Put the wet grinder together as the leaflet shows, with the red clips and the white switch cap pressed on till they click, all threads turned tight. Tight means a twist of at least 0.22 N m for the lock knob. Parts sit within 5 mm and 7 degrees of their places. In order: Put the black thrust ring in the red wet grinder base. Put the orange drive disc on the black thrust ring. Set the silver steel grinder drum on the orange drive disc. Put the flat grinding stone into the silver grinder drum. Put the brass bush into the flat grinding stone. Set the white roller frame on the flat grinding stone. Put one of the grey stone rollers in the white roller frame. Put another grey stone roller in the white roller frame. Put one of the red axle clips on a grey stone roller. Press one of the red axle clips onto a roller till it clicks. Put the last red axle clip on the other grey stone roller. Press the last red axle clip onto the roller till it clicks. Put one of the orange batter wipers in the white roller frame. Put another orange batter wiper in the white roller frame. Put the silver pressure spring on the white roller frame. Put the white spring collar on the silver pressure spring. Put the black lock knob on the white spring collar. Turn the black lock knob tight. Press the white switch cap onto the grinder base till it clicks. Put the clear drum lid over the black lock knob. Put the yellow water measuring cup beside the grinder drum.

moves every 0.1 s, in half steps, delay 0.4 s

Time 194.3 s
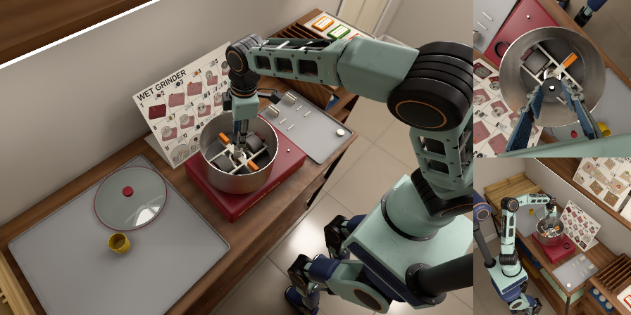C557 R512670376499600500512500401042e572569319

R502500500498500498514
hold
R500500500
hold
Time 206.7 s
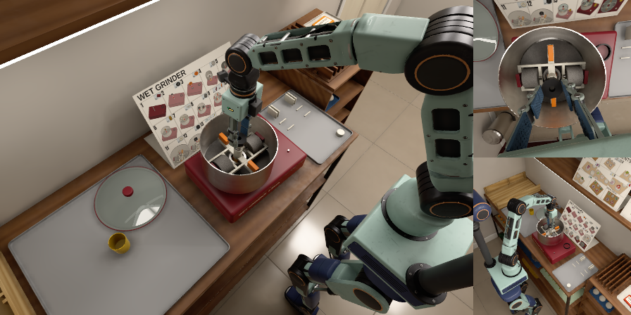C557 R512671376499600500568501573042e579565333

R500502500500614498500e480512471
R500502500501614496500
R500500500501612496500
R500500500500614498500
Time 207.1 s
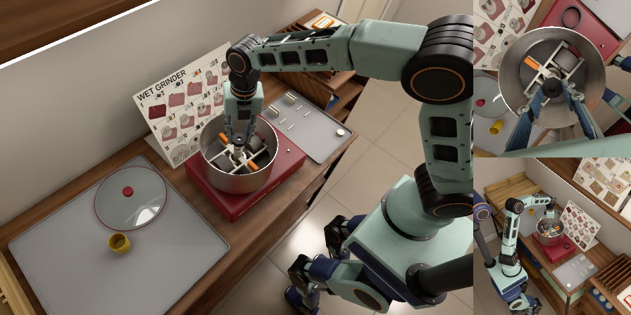C557 R512671376499600500600501497042e577566329

R500500500500612498500
R500500500500590498500
R500500500500568498500
R500500500500538498500
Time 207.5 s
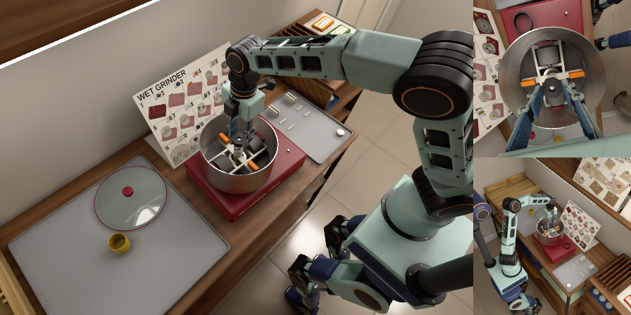C557 R512671376499600500564501423042e574568323

hold
R500500500500502500500
hold
hold
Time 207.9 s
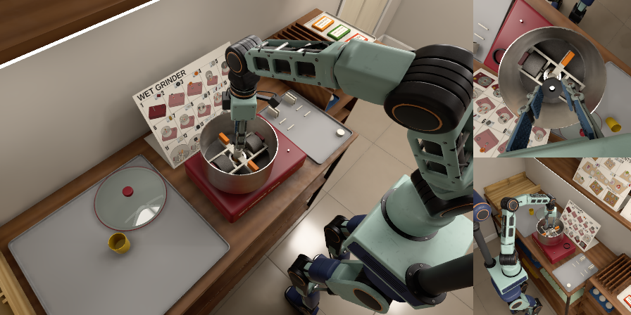C557 R512671376500600500501500400042e571570319

R500500500500500500514
hold
hold
hold
R500500500500496500500
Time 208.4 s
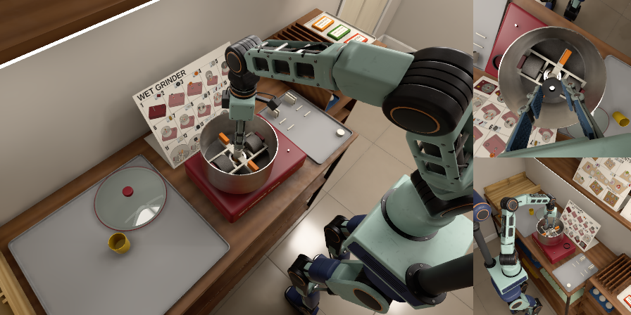C557 R512671376500600500495500400042e571570318

R500500500500474500500
R500500500500448500500
R502500502500420500500
R500500500498398500500
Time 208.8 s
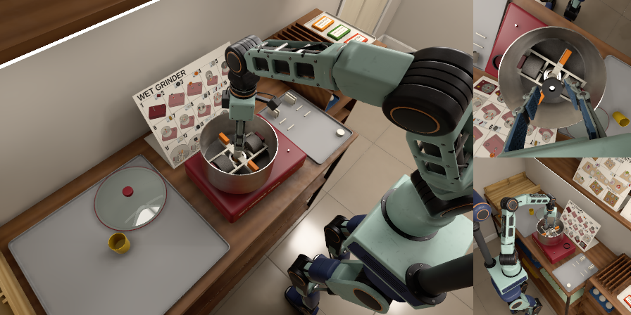C557 R512671376500600500495500400056e571570318

R500500500498390500500
R500500500500390500500
R500500500500388500500e512492518
R500500500498388500500
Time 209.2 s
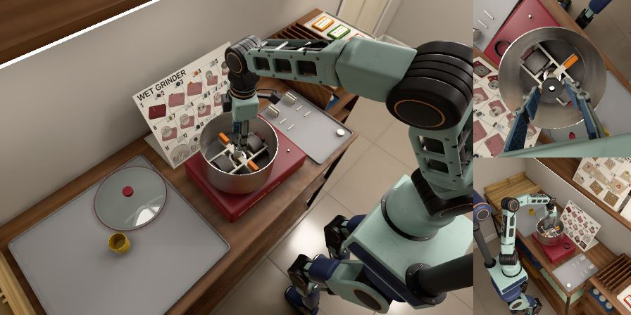C557 R512671376500600500531500405056e572569321

R498500500498388500500
R500500500498388502500
R500500500500388502500
R500500500500388500500
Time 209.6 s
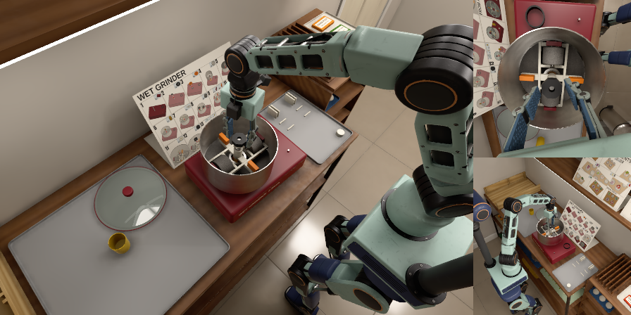C557 R512671376500600500591500459056e575567326

R498500500498388500500
R500500500498390500500
R500500500500388502500e508498513
R500498498500390502500
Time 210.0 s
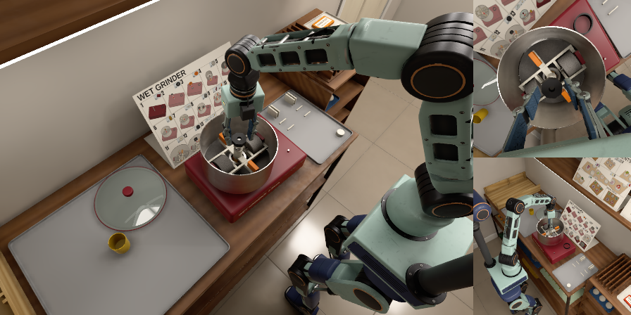C557 R512671376500600500592500540056e578566331

R500500498498388500500
R500500502498388500500
R500500502500388500500
R498500500500386500500
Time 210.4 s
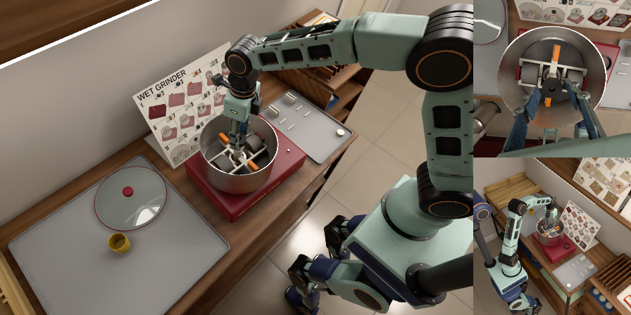C557 R512671376500600500532500595056e581565335

R500500498500388500500
R500500500498390502500
R500500500498390502500
R500500500500388500500
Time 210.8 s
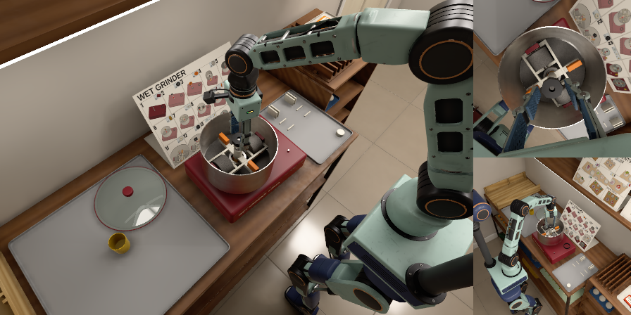C557 R512671376500600500450500587056e583565339

R498500500500388500500
R498500500498394500500e504502513
R500500500498410502500
R500500500500432502474
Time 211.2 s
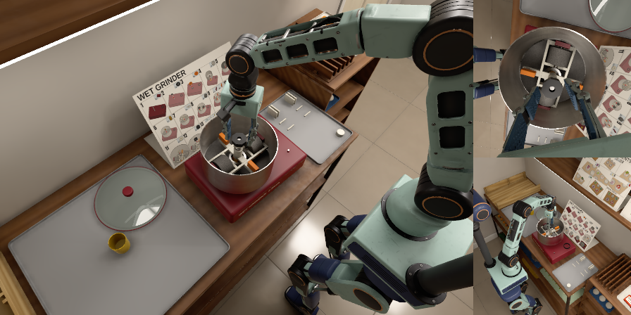C557 R512671376500600500402500521056e585565344

R502500500500462500500
R500500500500488500500
hold
hold
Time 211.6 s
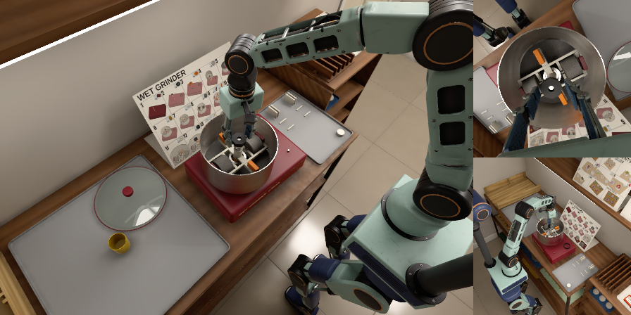C557 R511671376500600500415500447056e586565347

hold
R498500498500506500500
R498500498500526500500
R498500498500552500500
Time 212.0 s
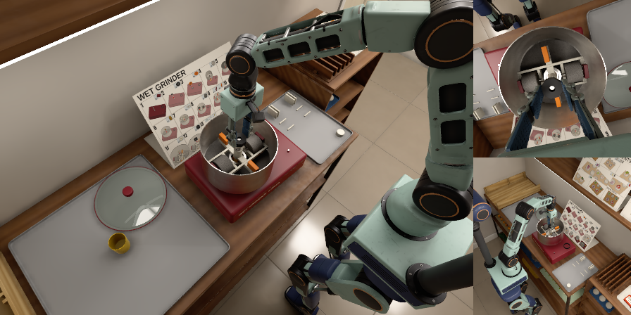C557 R512671376500600500426500433042e586565348

R498500498500580500500
R498500498500600500500
R498500498502608500500
R498500500502610498500
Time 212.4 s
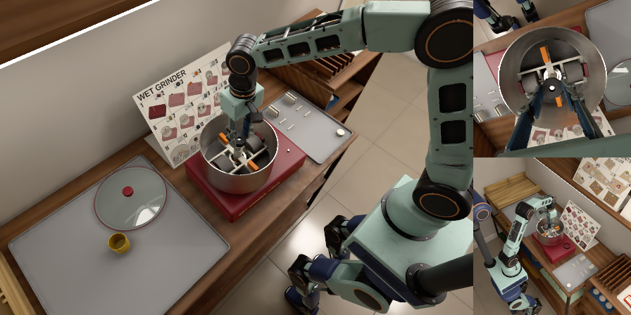C557 R512671376500600500421500439042e586565347

R498500500500610498500
R498500500500610498500
R498500500500610498500
R500500500500610498500
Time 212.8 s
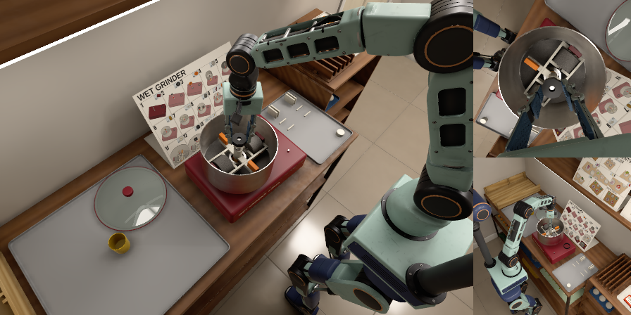C557 R512671376500600500400500503042e585565344

R500500498500608498500
R500500498500610498500e485502476
R500500500500610498500
R500500500500610498500
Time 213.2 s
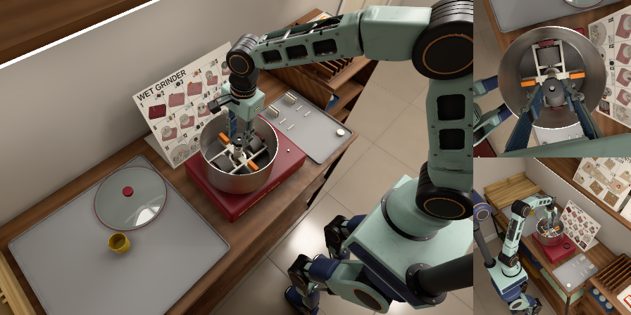C557 R512671376499600500434500575042e583565341

R500500500500610498500
R500500500500610498500
R500500500500610498500
R500500500500610498500
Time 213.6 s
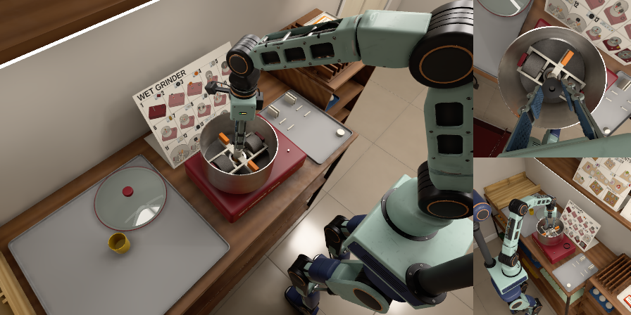C557 R512671376499600500510500600042e581565336

R500500500500610498500
R500500500500610498500e484508473
R500500500500608498500
R500500500500606498500
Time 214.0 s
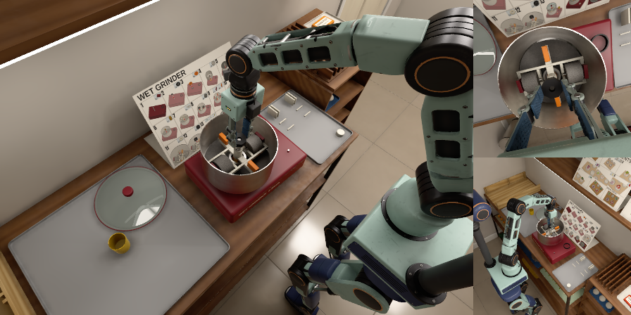C557 R512671376499600500580501560042e579565332

R500500500500588498500
R500500500500566498500
R500500500500536498500
R500500500500514498500
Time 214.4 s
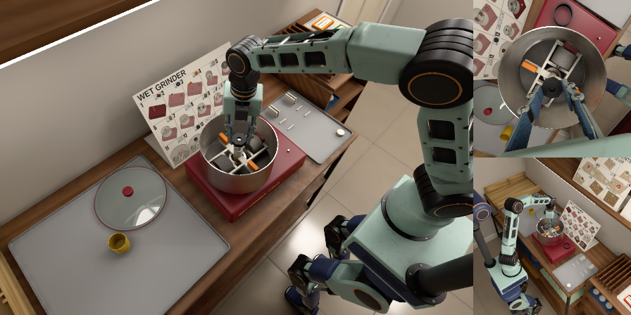C557 R512672376499600500599501483042e576567327

hold
hold
R500500500500522498500
R500500500500544498500
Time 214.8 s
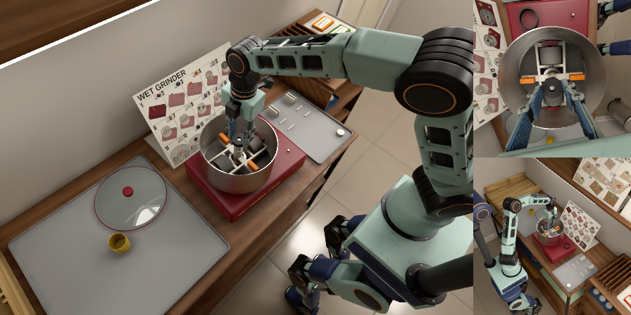C557 R512672376499600500579501438042e575567324

R500500500500552498500
R500500500500548498500
R500500500500532498500
hold
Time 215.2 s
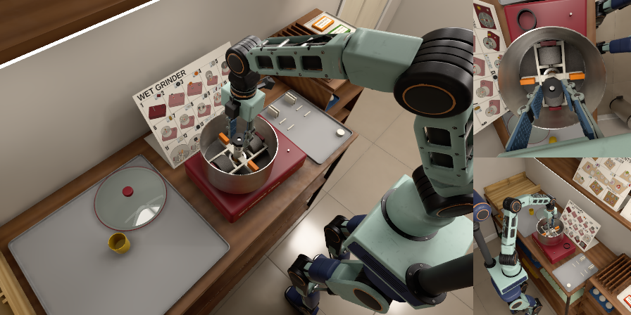C557 R512672376499600500574501433042e575568324

hold
R500500500500504500513
hold
hold
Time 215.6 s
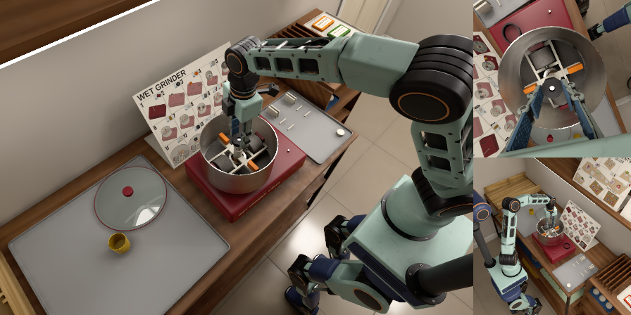C557 R512672376500600501550500414042e573569322

hold
hold
hold
R504486501
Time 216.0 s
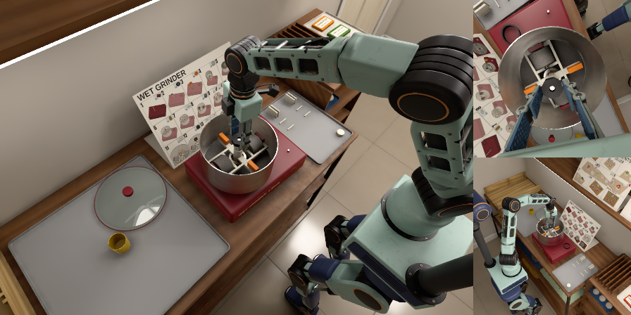C557 R512672376500600500549500413051e573569322

R510470503500498500500
R528464514498494500500
R551470527498488500497
R581484542500480500500
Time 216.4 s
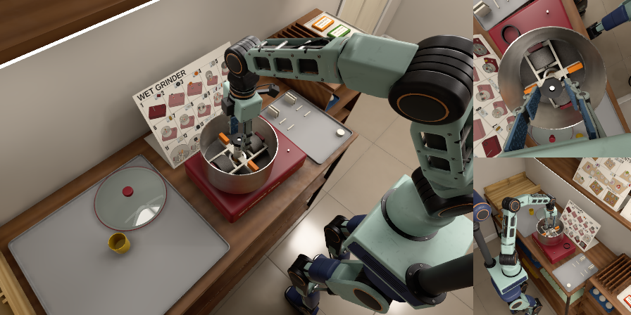C557 R512671376500600500549500413055e573569322

R602496551500472500500
R611510556500464500500
R609522556500460500500
R606536553500460498500
